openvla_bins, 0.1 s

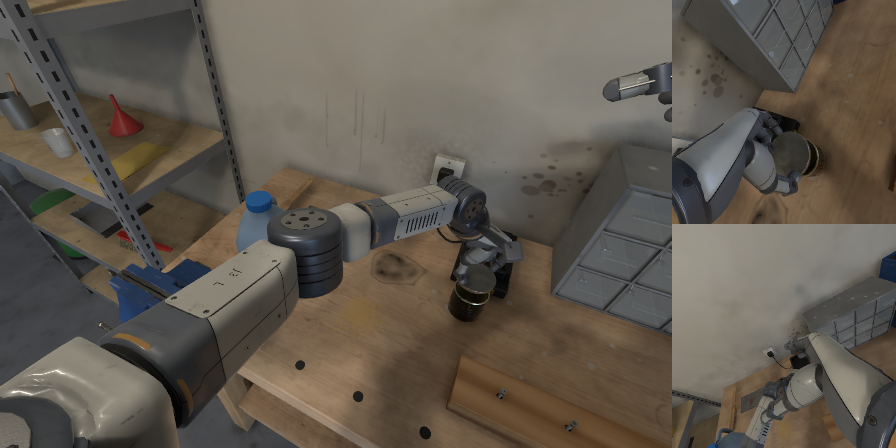R 249 -109 256, -52 -8 85, 83 -25 49, 96, tips 15 -12 123, 21 106 124, 4 106 125, -13 107 122, -28 104 102. L 279 99 643, -3 77 63, -91 23 -33, 41, tips 15 -8 119, 15 -84 118, 6 -44 68, -10 -42 60, -21 -40 55. Camera 611, 0 -74 -67

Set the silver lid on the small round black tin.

128 128 128 128 128 128 255 128 128 128 128 128 128 128 128 128 128 128 128 128 128 128 128 131 129 126 119 123 68 128 128 128 128 128 128 128 128 128 128 128 128 128 128 128
